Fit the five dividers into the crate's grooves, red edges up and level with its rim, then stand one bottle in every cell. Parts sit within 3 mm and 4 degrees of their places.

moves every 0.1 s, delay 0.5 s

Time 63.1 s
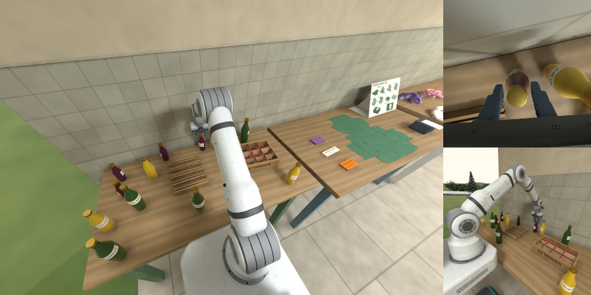C545 R465661434495598519596500526035e495556348

hold
R501491499
R504481497
R513470490
R524465481
R535466476
R542471475
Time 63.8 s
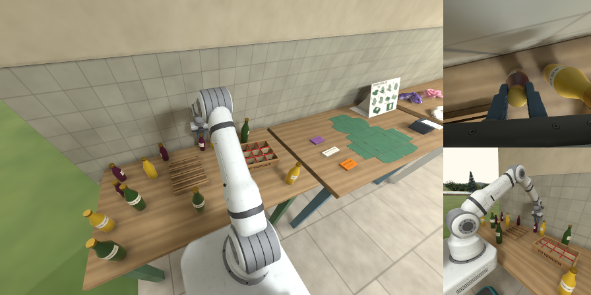C545 R465661434495598519596500526024e495556348

R547478477500500500500
R549482480
R552487482
R553490483
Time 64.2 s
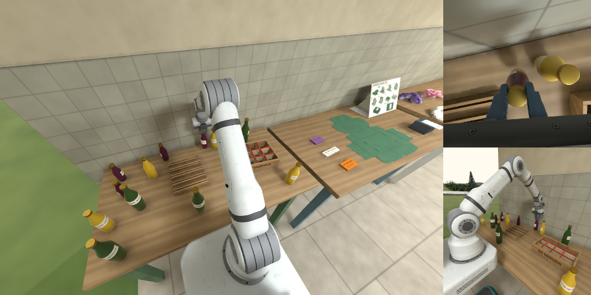C545 R472649429495598519596500526024e499548343

R554493484
R554495484
R554497484
R554498484
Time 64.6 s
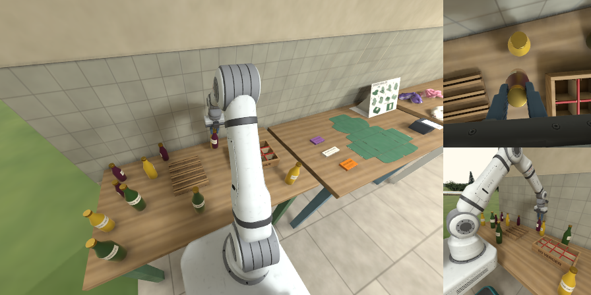C545 R491641420495598520596500527024e509536332

R554498483
R553498482
R553498482
R553500482
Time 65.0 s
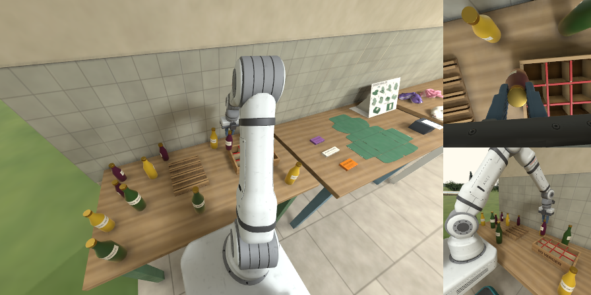C545 R514638414495598519596500527024e519530326

R552501482
R548502482
R537504486
R524505491
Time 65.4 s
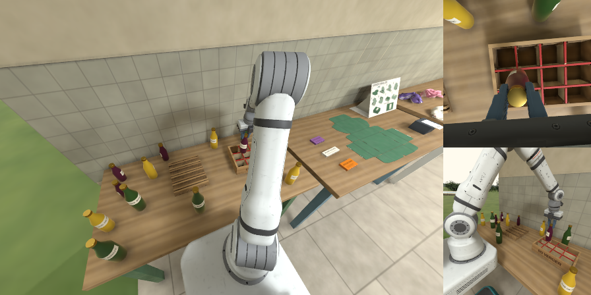C545 R536638407495598520596500527024e528527321

R511504496
hold
R500499499
hold
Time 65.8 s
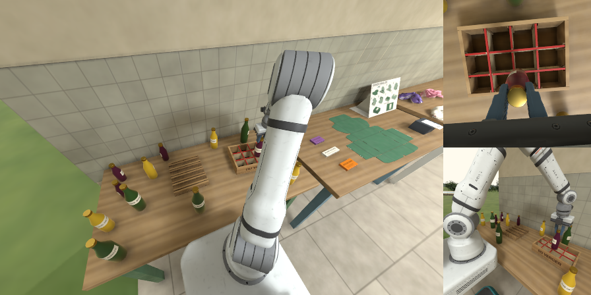C545 R555639400494598519596500527024e536526318

R500500500
R500505499
R500510499
R499515499
R500518499
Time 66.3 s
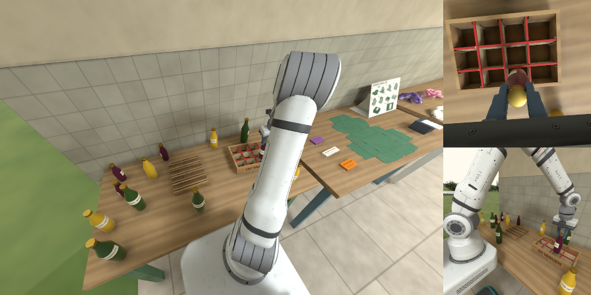C545 R561640398495598519596500527024e539527317

R500523499
R500526499
R500526500
R500522500
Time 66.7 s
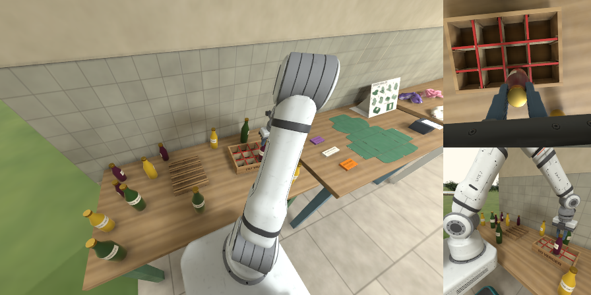C545 R561644398495598519596500527024e539527318

R500514499
R500506499
hold
hold
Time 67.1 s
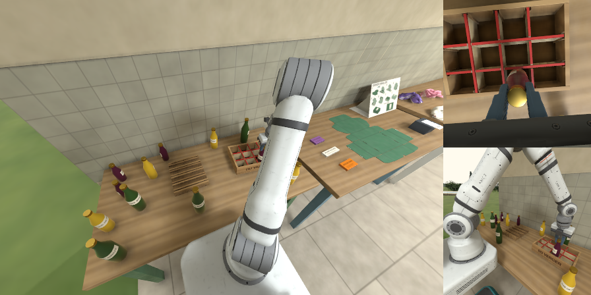C545 R561654398495598519596500527024e541531323

R500500500500500500522
hold
hold
hold
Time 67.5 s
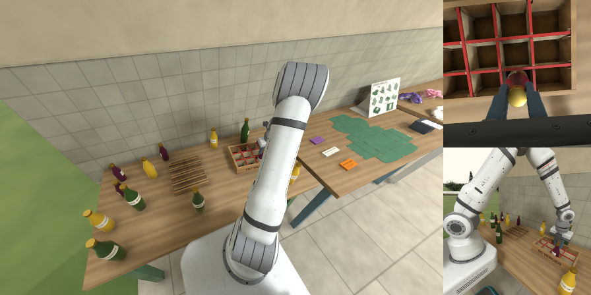C545 R561659398495598519596500527024e542534327

hold
hold
hold
hold
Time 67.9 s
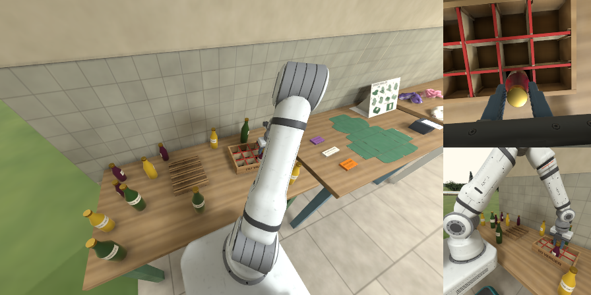C545 R561659398495598519596500527037e542534327

R500491500
R499481500
R493473501
R483472502
R468475504
R455481504
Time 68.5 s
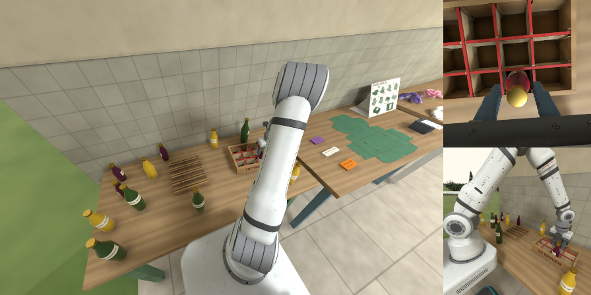C545 R561659398495598519596500527046e542534327

R448488504
R446493505
R445497505
R444498505
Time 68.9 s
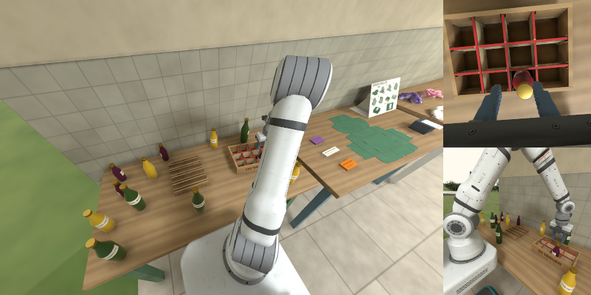C545 R556648398495598520596500526046e539530322

R444499505
R445499505
R445500505
R444500505
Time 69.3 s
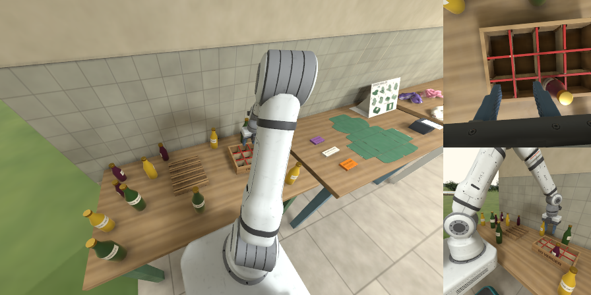C545 R535644400495598519596499526046e530526319

R444500505
R445501505
R445502505
R445502505
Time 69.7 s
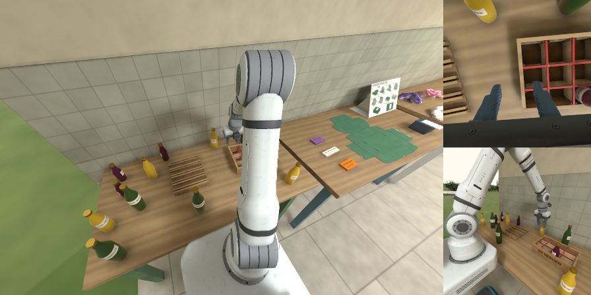C545 R512643402495598519596499526046e520526320

R444502504
R444501505
R445502505
R445503505
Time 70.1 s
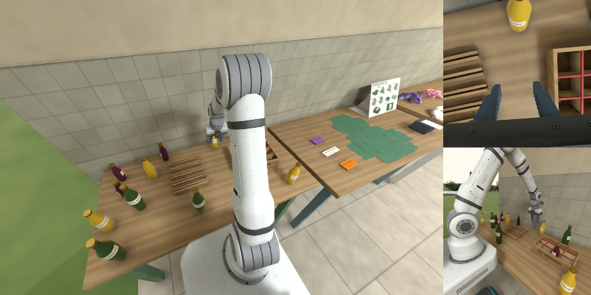C545 R489644404495598519596499526046e510528322

R445503505
R444503505
R445503505
R445504505
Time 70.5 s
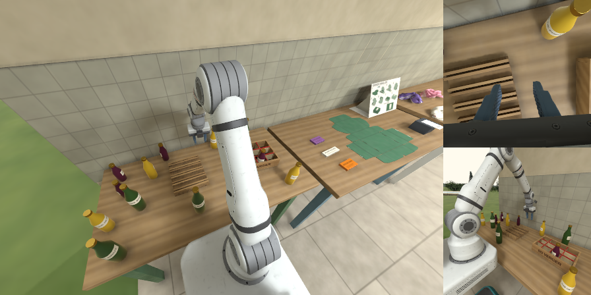C545 R466644406495598519596499526046e500532325

R445504505
R445505505
R446505504
R450506504
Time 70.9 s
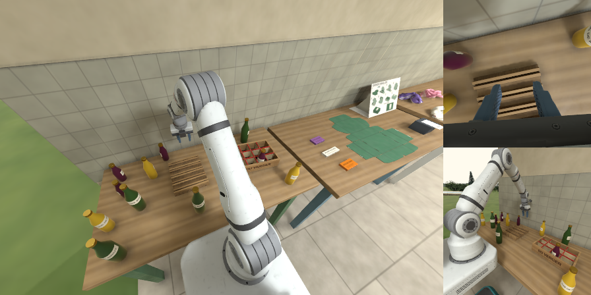C545 R443646408495598519596500526046e488539329

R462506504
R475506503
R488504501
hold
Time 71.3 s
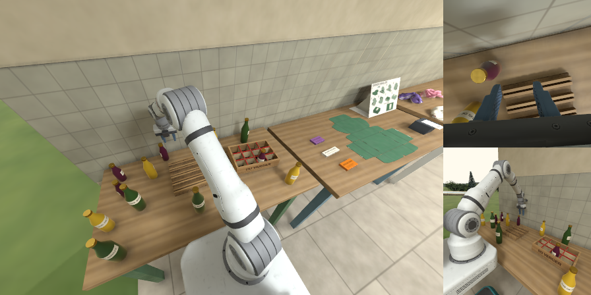C545 R420647410495598519596500526046e476549332

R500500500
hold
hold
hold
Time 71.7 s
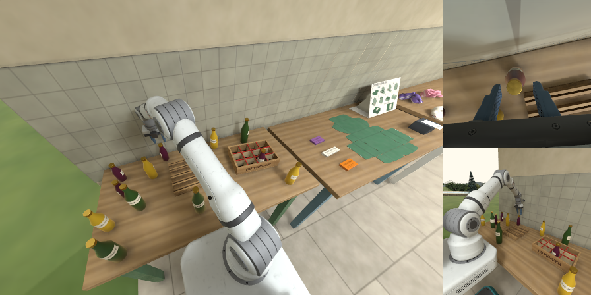C545 R405650411495598519596500526046e466560334

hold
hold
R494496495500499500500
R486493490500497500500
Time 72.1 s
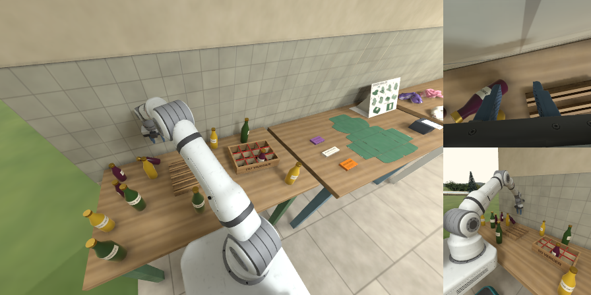C545 R405650411495598519596500526046e466560335

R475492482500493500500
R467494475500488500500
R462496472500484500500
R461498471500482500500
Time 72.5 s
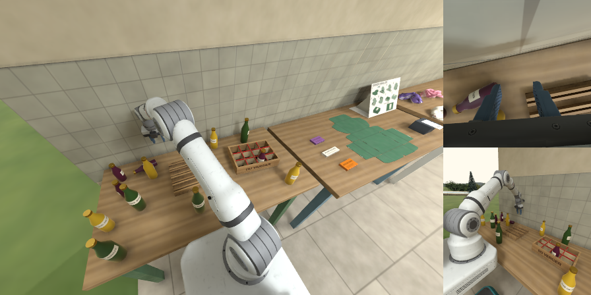C545 R405650411495598519596500526046e466560335

R460499471500481500500
R460500470500481501500
R460501470500481501500
R461501471500481500500
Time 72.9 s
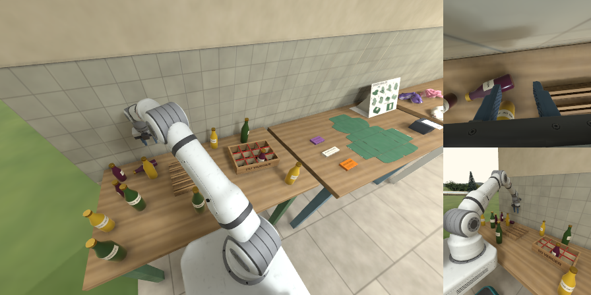C545 R394647403492598518592500538046e462560331

R460500471500481500500
R461501470500481500500
R462502471500483501500
R464504473500486500500
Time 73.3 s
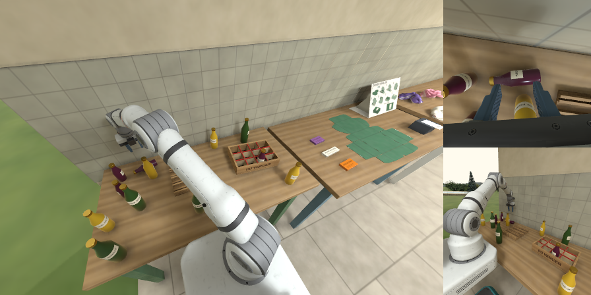C545 R378647390487598516579500562046e455563326

R472506479500491500500
R481507486500495500500
R491504493
hold
